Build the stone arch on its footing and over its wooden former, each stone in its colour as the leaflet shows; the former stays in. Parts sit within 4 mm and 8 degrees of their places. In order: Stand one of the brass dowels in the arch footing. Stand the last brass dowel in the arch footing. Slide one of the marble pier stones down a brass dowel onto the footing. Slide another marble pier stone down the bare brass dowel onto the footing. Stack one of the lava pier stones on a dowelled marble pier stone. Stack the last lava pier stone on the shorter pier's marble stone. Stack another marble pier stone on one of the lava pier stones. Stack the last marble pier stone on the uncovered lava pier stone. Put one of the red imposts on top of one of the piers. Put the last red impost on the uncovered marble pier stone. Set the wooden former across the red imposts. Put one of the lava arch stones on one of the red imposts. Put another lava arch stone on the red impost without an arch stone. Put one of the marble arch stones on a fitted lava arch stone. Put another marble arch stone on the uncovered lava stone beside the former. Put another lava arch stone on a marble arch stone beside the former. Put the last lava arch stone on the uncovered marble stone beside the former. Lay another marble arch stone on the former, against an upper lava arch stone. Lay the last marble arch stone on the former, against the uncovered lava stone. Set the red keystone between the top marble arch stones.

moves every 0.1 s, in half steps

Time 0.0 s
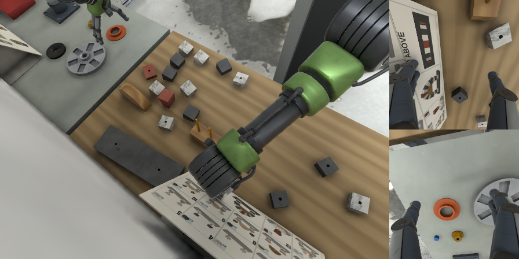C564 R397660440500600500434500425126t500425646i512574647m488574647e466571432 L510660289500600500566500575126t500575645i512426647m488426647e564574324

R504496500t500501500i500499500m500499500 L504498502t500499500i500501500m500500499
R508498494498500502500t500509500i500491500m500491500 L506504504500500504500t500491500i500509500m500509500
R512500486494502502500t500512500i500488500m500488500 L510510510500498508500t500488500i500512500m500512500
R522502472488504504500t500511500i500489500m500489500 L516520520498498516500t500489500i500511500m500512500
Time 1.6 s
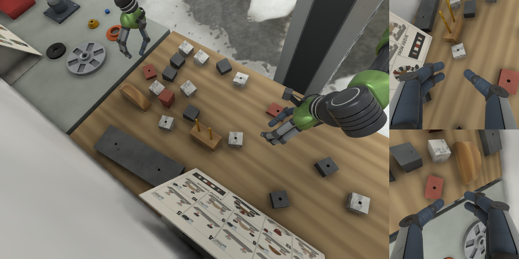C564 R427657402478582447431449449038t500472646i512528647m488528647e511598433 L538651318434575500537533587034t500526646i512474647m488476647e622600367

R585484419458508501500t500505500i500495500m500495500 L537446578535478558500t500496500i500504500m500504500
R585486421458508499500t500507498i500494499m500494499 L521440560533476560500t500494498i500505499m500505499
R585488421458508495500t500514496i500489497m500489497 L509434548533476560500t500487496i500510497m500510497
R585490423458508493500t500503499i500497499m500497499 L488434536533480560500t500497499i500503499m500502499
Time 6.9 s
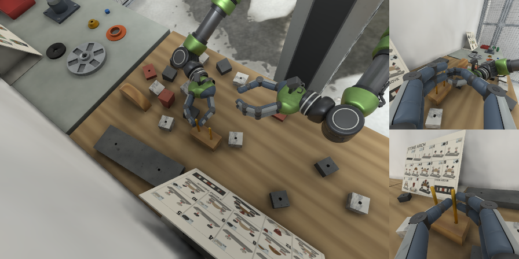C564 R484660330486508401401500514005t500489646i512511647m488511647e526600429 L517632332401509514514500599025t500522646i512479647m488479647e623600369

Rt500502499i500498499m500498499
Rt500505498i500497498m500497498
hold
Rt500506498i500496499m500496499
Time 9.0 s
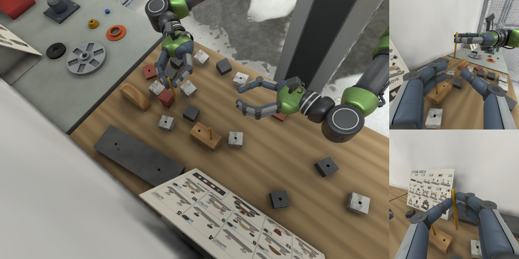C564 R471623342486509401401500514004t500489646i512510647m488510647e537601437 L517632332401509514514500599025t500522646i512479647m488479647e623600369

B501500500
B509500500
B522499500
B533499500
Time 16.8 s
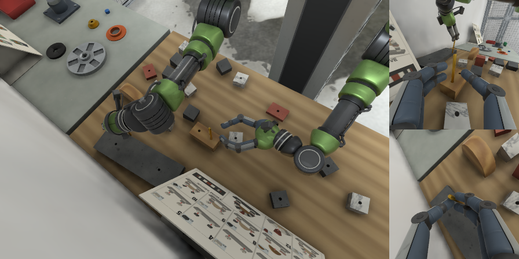C564 R423653328451577541585532542000t500492645i512509647m488506645e505616390 L505660319401509514514500599025t500522646i512479647m488479647e610623355

R470484482559444541500
R472482480561446539500
R472484482563448539500
R476484480565450539500
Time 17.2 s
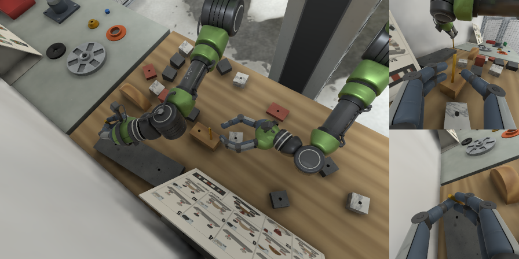C564 R417649325423547543559527576000t500492645i512509647m488505645e508617392 L505660319401509514514500599025t500522646i512479647m488479647e610623355

R478490478563452539500
R486504480558456533500
R490516482548464527500
R496518488534476520500
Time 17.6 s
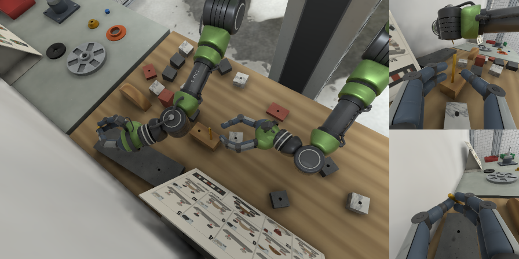C564 R413649321406516532533506594000t500492645i512509647m488505645e509618395 L505660319401509514514500599025t500522646i512479647m488479647e610623355

R498510494518486512500t500501499m500501500
hold
hold
Rt500502500
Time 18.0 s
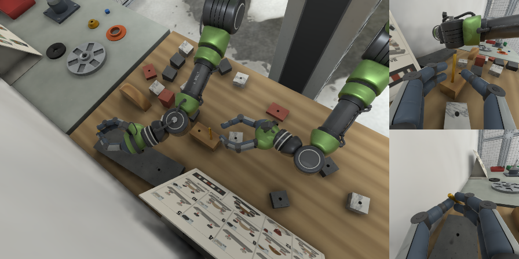C564 R413650320404508527527500596000t500491645i512509647m488505645e509618395 L505660319401509514514500599025t500522646i512479647m488479647e610623355

hold
hold
hold
hold
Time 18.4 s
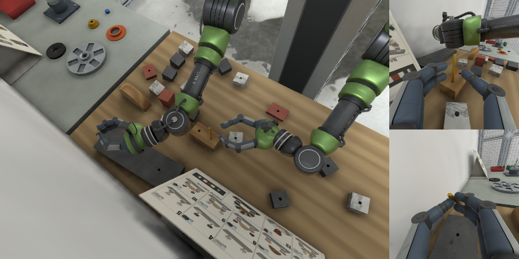C564 R413650320404508527527500596000t500491645i512509647m488506645e509618395 L505660319401509514514500599025t500522646i512479647m488479647e610623355

R502498502494494498500
R502496504488486496500
R502494506482476494500
R502492508480470492500
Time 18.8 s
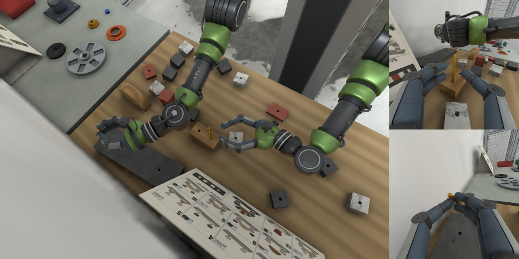C564 R413650320402513518518506598000t500491645i512509647m488506645e510619399 L505660319401509514514500599025t500522646i512479647m488479647e610623355

R502490510478466490500
R502490510478462488500
R502490510480462486500
R502490508482462484500
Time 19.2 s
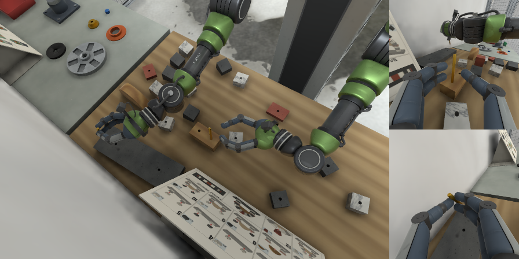C564 R413648321402521494498518598000t500491645i512509647m488506645e514622410 L505660319401509514514500599025t500522646i512479647m488479647e610623355

R502492508486464480500
R502494508488464478500
R502494508490464478500
R502494508492464476500
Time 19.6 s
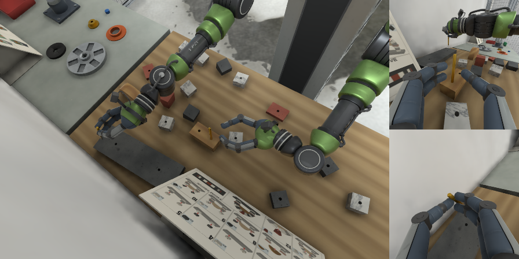C564 R413648321409532472481527594000t500491645i512509647m488506645e517623417 L505660319401509514514500599025t500522646i512479647m488479647e610623355

R502494506496466476500
R502498506500468474500
R500502506502468474500
R500502506504470474500
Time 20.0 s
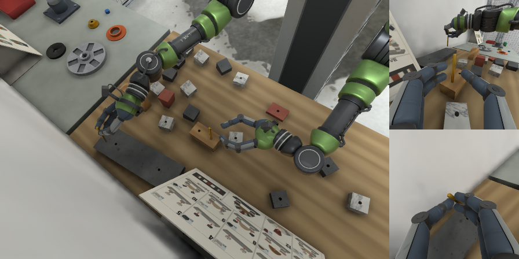C564 R413648322422544456467531589000t500491645i512509647m488506645e517623418 L505660319401509514514500599025t500522646i512479647m488479647e610623355

R500502506506472474500
R500502506508474476500
R500500506510478478500
R500502506510480482500
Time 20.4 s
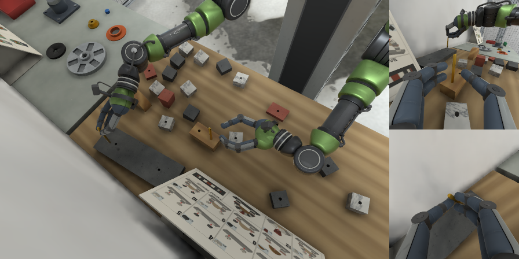C564 R414649322436556447459533585000t500491645i512509647m488506645e514622416 L505660319401509514514500599025t500522646i512479647m488479647e610623355

R500500504508486486500
R500500504506490490500
R502500502504494494500
R500498500502496496500
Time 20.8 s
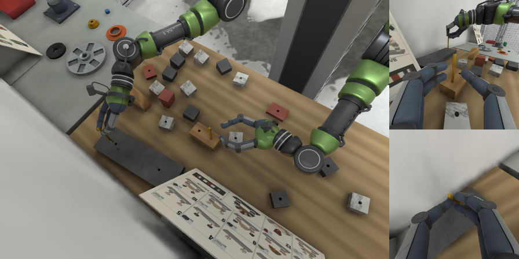C564 R414650323443561446456532584000t500491645i512509647m488506645e511622415 L505660319401509514514500599025t500522646i512479647m488479647e610623355

hold
hold
R502498502
hold
